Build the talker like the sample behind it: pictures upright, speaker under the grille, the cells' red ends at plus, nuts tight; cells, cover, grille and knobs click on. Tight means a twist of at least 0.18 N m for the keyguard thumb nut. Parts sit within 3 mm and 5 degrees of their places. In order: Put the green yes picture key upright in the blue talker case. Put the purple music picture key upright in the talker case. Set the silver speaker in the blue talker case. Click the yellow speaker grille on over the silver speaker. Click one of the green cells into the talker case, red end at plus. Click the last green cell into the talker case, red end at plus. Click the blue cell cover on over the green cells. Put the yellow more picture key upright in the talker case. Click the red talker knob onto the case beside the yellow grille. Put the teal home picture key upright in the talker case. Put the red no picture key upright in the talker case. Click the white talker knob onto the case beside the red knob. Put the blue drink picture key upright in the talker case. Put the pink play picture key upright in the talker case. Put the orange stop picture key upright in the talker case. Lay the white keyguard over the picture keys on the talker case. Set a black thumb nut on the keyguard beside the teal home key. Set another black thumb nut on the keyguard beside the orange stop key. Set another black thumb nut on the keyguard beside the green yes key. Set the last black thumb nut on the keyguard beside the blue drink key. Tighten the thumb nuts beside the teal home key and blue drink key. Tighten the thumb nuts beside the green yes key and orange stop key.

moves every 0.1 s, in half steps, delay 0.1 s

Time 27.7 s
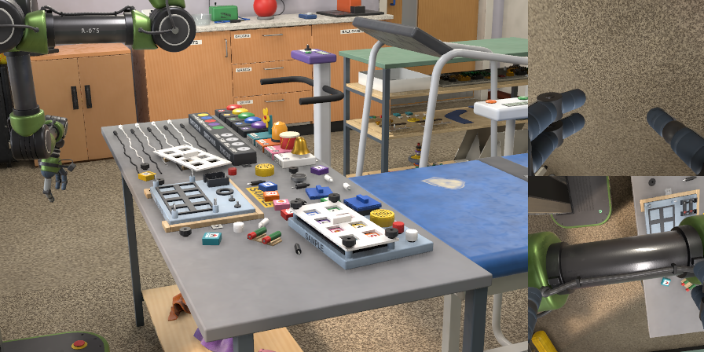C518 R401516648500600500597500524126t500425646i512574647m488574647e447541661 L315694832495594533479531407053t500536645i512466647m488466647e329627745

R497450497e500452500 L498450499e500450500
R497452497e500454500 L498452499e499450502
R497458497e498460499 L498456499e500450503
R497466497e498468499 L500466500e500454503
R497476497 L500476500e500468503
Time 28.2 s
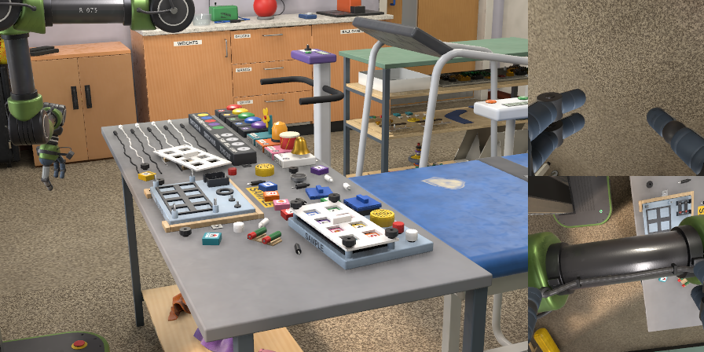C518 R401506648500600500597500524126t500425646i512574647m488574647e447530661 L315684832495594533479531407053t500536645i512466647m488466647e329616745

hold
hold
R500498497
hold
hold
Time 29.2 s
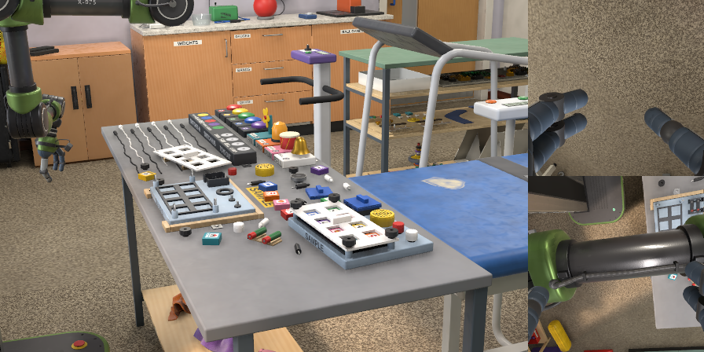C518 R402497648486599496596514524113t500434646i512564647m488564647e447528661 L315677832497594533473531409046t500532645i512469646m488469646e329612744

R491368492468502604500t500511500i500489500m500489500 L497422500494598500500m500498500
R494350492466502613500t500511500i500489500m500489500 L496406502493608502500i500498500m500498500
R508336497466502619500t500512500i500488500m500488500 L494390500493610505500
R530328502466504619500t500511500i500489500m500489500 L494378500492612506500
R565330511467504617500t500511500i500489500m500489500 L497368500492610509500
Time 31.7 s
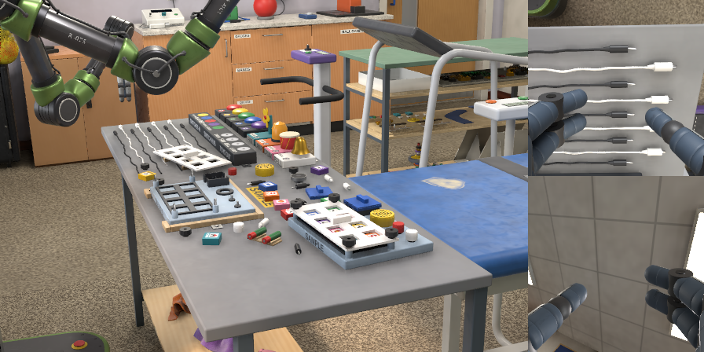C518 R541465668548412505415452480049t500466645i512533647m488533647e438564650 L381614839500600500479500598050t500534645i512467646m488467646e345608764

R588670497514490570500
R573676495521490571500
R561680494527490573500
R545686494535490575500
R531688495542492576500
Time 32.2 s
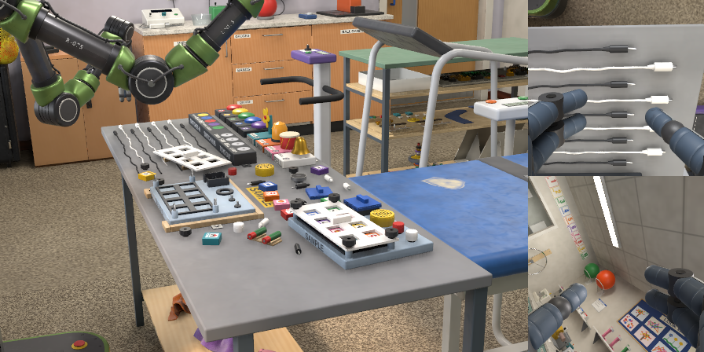C518 R561505667586449500453420464049t500466645i512533647m488533647e435569648 L381614839500600500479500598050t500534645i512467646m488467646e345608764

R514690496547496577500
R500692500548500579500
R482690503545504579500
R466688505544506580500
R449684506541508581500
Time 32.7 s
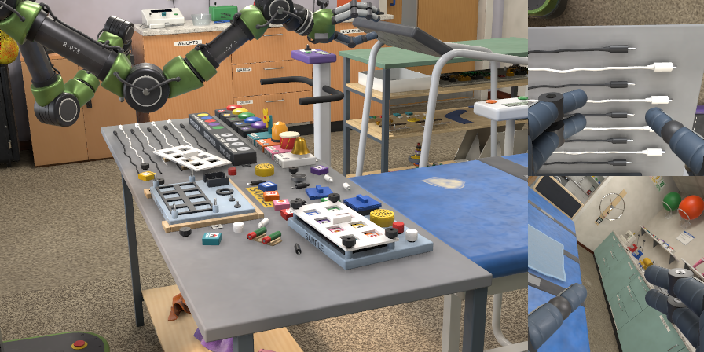C518 R562550667599507493500426433049t500466645i512533647m488533647e432573647 L381614839500600500479500598050t500534645i512467646m488467646e345608764

R434678509537510582500
R416672509533512584500
R401662510529512586500
R384652508525514588500
R373640506522514588500
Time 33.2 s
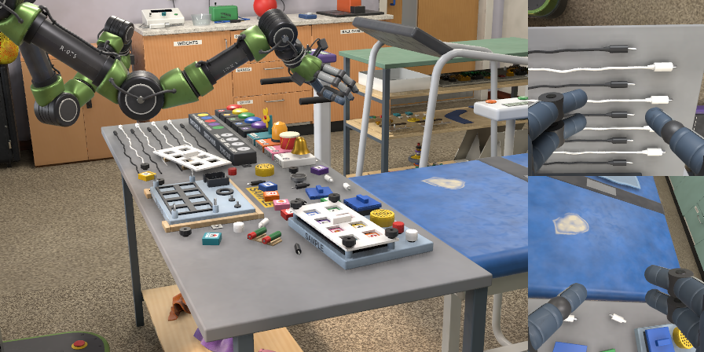C518 R545590670575566495531459414049t500466645i512533647m488533647e429577645 L381614839500600500479500598050t500534645i512467646m488467646e345608764

R361624504515514587500
R360606500510512586500
R368582497505510576500
R385562493503508566500
R409540492501506551500
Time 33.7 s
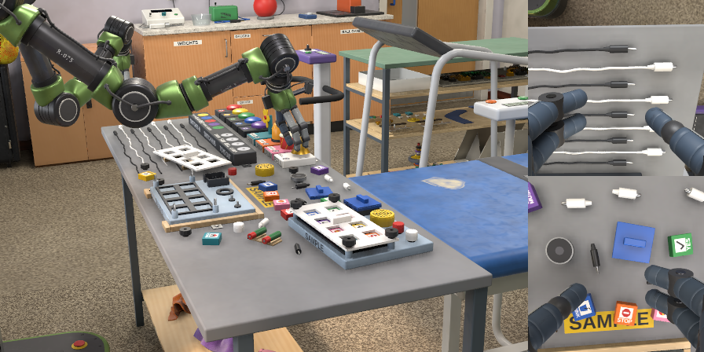C518 R517615671527596500537489408049t500466645i512533647m488533647e426581644 L381614839500600500479500598050t500534645i512467646m488467646e345608764

R433526492500504537500
R460512494499502523500
hold
hold
hold
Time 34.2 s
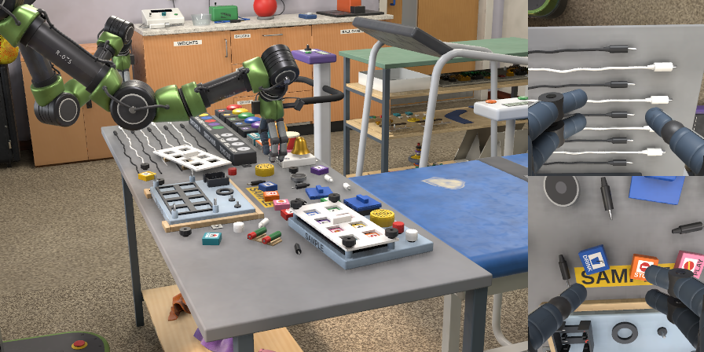C518 R503621671500600500536500407049t500466645i512533647m488533647e425582643 L381614839500600500479500598050t500534645i512467646m488467646e345608764

hold
hold
L497498497
R497498497
hold
R497498497
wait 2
B501497501
B506488503
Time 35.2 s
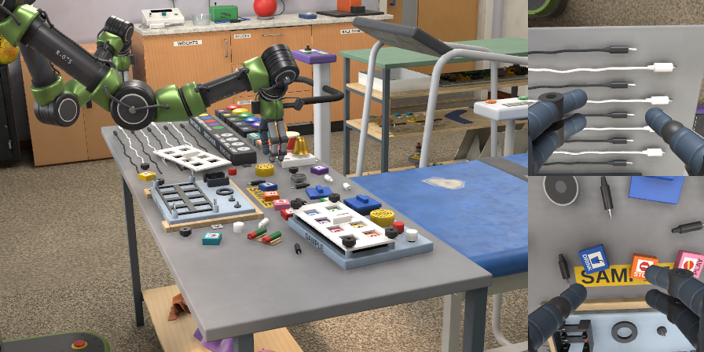C518 R503621671500600500536500407049t500466645i512533647m488533647e425582643 L381614839500600500479500598050t500534645i512467646m488467646e345608764

B513475505
B519462508
B524452510
B527447511
B527447511
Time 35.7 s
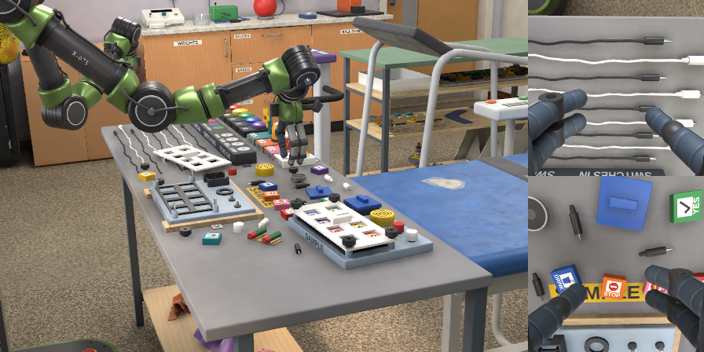C518 R516621660500600500538500408049t500466645i512533647m488533647e437582633 L390614826500600500476500597050t500534645i512467646m488467646e354608752

B525451511
B521458509
B516468507
B510481504
hold
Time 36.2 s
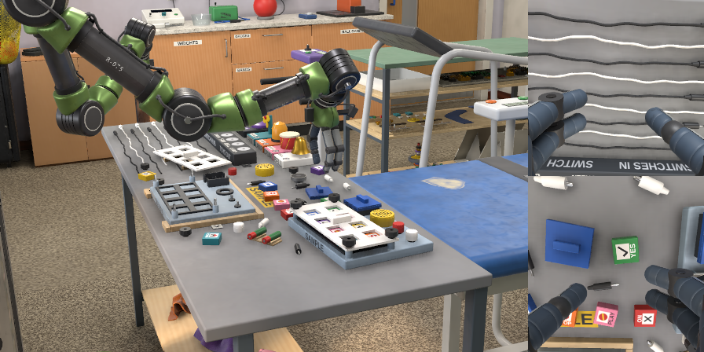C518 R534621647500600500541501409049t500466645i512533647m488533647e457582616 L402614808500600500473500596050t500534645i512467646m488467646e369608732

hold
hold
L497500500
hold
hold
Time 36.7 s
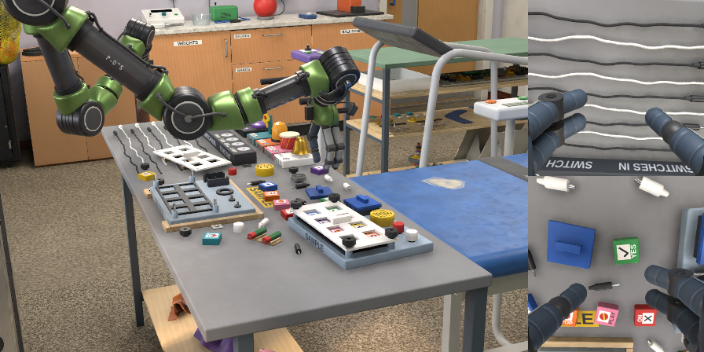C518 R533620648500600500542500409049t500466645i512533647m488533647e458582616 L402614809501600500473500596050t500534645i512467646m488467646e371608731

hold
hold
hold
hold
hold
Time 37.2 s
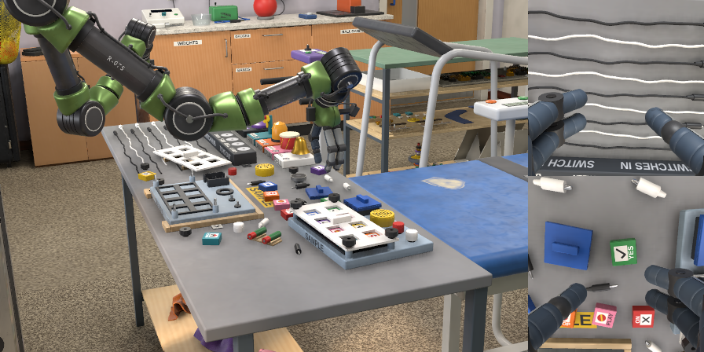C518 R534620648500600500542500409049t500466645i512533647m488533647e458582616 L402614809500600500473500596050t500534645i512467646m488467646e371608731

hold
R504512495
R508526494
R511540491500498500500
R511546491
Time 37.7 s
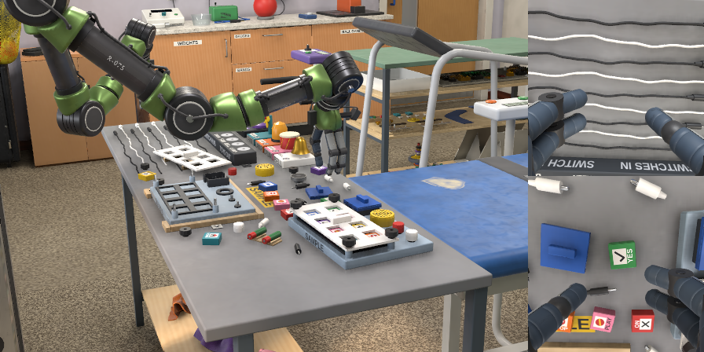C518 R535623647500600500542500409049t500466645i512533647m488533647e458582615 L402614809500600500473500596050t500534645i512467646m488467646e371608731

R509550492
R508552494
R504550495
R501548496
R500542497
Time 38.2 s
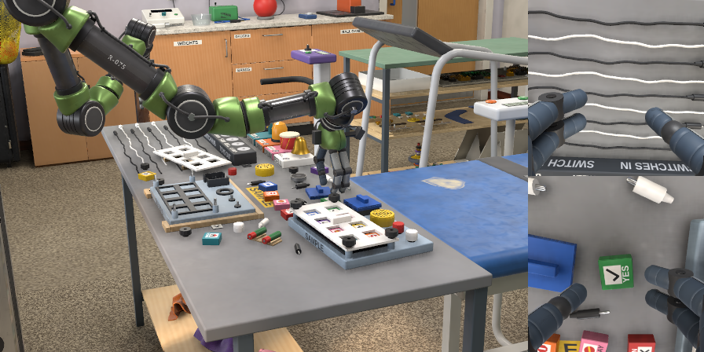C518 R537635646499600500542500409049t500466645i512533647m488533647e460581615 L402614809500600500473500596050t500534645i512467646m488467646e371608731

R498536499
R498526499
R498518499
hold
hold
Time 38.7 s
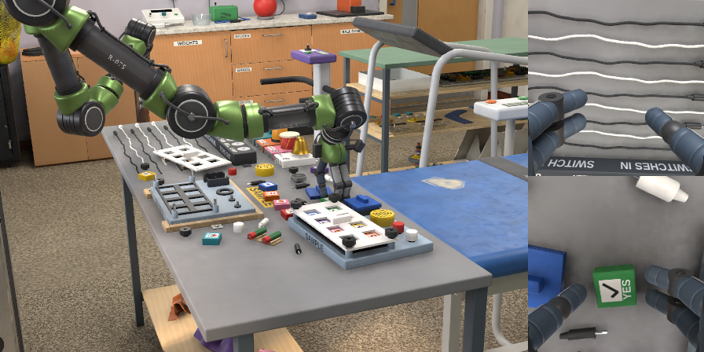C518 R537642646500600500542500409049t500466645i512533647m488533647e460581615 L402614809500600500473500596050t500534645i512467646m488467646e371608731

hold
R497500500t500504500i500496500m500496500
Rt500505500i500495500m500495500
Rt500505500i500495500m500495500
Rt500505500i500495500m500495500
Rt500505500i500495500m500495500
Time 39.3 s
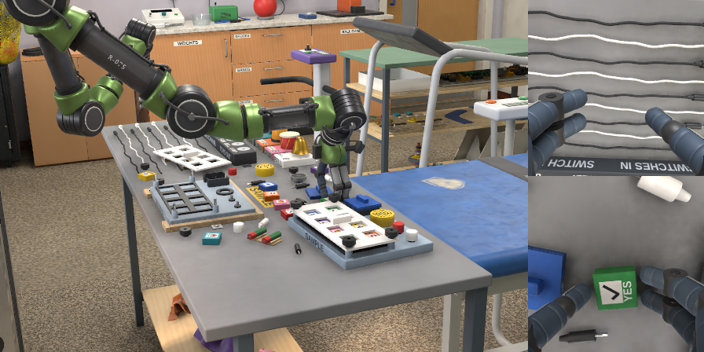C518 R537642646500600500542500409040t500471645i512528647m488528647e460581615 L402614809500600500473500596050t500534645i512467646m488467646e371608731

Rt500505500i500495500m500495500
Rt500505500i500495500m500495500
R498494499t500501500i500499500m500499500
R498472499t500504499i500497499m500497499
R493446499500500497500t500507497i500495498m500495498
R469418505501504493500t500509497i500493498m500493498
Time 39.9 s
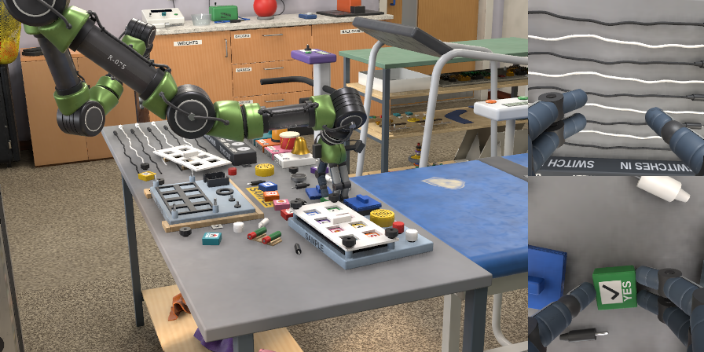C518 R537641646500600500542500409033t500474646i512525647m488525647e460581615 L402614809500600500473500596050t500534645i512467646m488467646e371608731

R440408514503504487500
R413430528502488467500i500493498m500493498
R400462535498464448500t500508498
R408490536493440435500
R427500529486428430500
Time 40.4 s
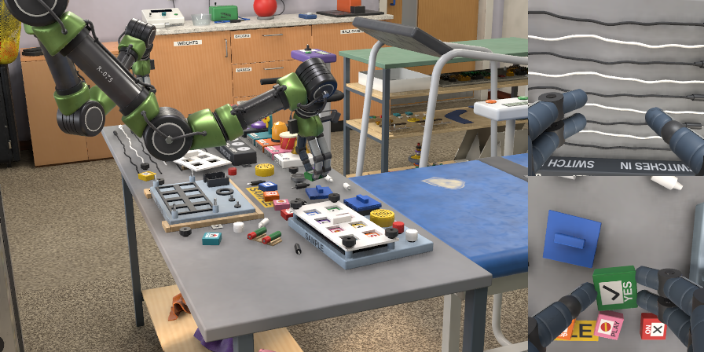C518 R525626651518598501548492412031t500475645i512524646m488524646e443595615 L402614808500600500473500596050t500534645i512467646m488467646e371608731

R446504522481420433500
R454504516474418438500
R458502514469414444500
R457502513465412449500
R457502513461412453500
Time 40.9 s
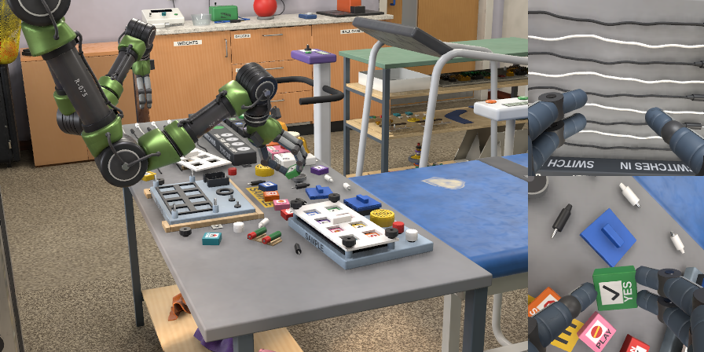C518 R515626656558581509573454450031t500475645i512524646m488524646e419607614 L402614809500600500473500596050t500534645i512467646m488467646e371608731

R455502512457410458500
R454500513455410464500
R453500512454408468500
R451498511450408472500
R451498511449408477500
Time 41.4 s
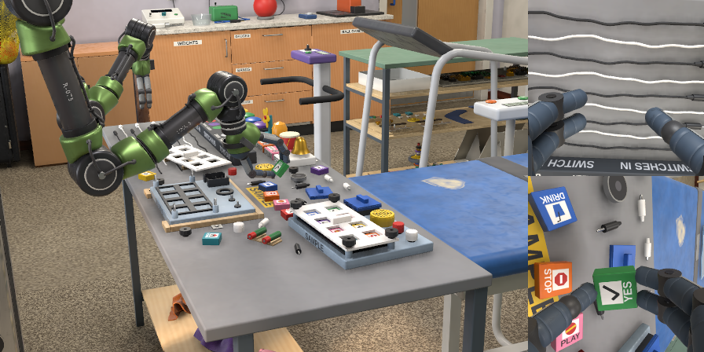C518 R505626661568566533560425528031t500475645i512524646m488524646e407610611 L402614809500600500473500596050t500534645i512467646m488467646e371608731

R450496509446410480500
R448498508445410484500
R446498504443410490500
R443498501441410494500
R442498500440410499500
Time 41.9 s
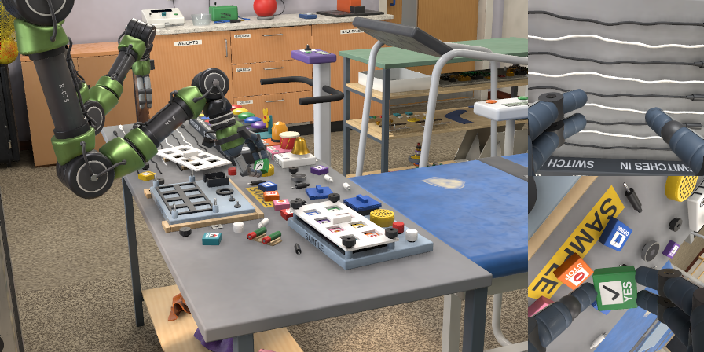C518 R493626663548575545510444582031t500475645i512524646m488524646e402611610 L402614809500600500473500596050t500534645i512467646m488467646e371608731

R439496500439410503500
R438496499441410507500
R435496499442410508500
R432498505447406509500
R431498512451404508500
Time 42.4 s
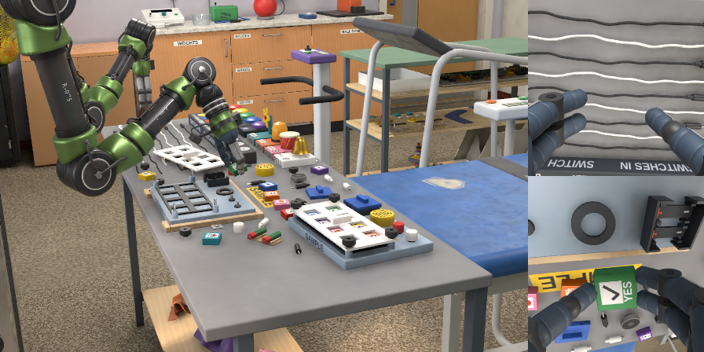C518 R481626664521592532455480587031t500475645i512524646m488524646e402611613 L402614809500600500473500596050t500534645i512467646m488467646e371608731

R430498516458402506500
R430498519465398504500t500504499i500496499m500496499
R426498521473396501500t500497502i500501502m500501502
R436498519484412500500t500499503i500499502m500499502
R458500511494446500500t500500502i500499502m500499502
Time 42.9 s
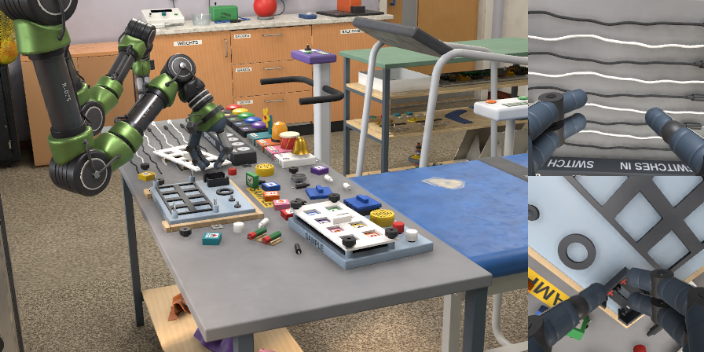C518 R464626668501600504404500529017t500483643i512517645m488517645e398611612 L402614809500600500473500596050t500534645i512467646m488467646e371608731

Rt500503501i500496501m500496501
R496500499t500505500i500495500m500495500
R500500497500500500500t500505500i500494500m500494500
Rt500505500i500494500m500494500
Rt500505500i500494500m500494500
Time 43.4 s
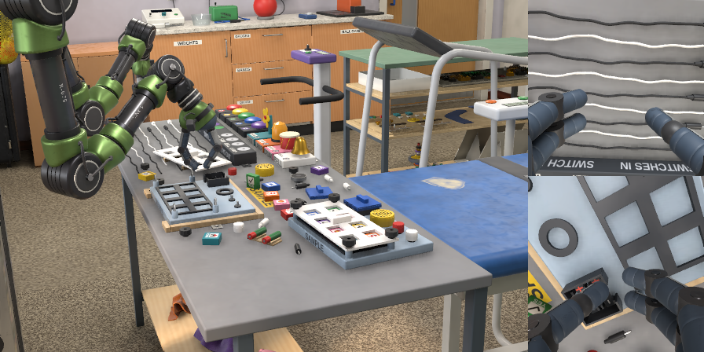C518 R459626670500600501400500505010t500486645i512513647m488513647e396612610 L402614809500600500473500596050t500534645i512467646m488467646e371608731

Rt500505500i500494500m500494500
Rt500505500i500494500m500494500
R500498494t500496500i500505500m500505500 L502498494
R505496476500504500500t500486500i500515500m500515500 L514500478500504500500
R513494448500510500500t500478500i500523500m500523500 L531502455500508500500
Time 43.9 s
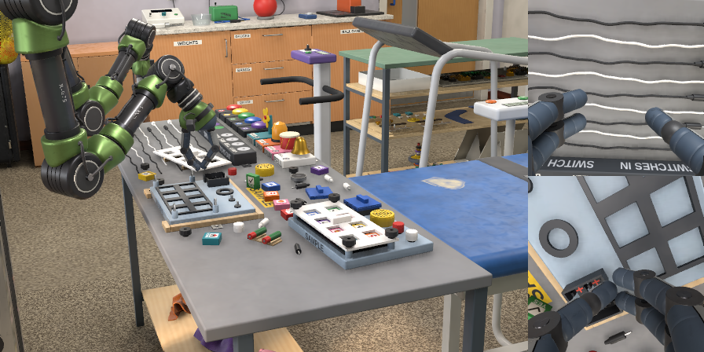C518 R459626670500600500400500505000t500492646i512506647m488506647e396612610 L402614809500600500473500596050t500534645i512467646m488467646e371608731

R522492411500520500500t500479500i500522500m500522500 L556506424500514500500
R528490382500528500500 L576508400500520500500
R533488362500534500500 L588510383500524500500
R535486356500538500500 L590510377500528500500
R536486354498540499500 L590512377500530500500
